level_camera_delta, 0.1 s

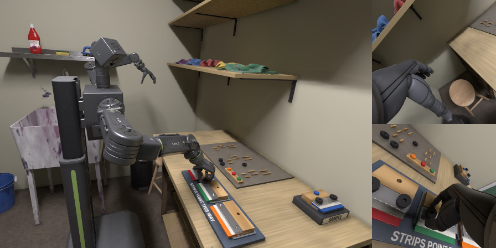R 116 501 756, 0 100 0, 100 0 9, 17, tips 10 19 104, 15 58 106, 6 38 59, -8 35 52, -18 34 47. L -277 187 1529, 0 100 0, -92 0 -40, 81, tips 13 10 103, 18 -89 104, 3 -90 105, -11 -90 102, -24 -88 86. Base. Camera 559, 2 31 95, 100 -6 0

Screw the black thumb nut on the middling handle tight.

R500500500500500500491t487507500i512493500m500500500r500500500l500500500 L500500500
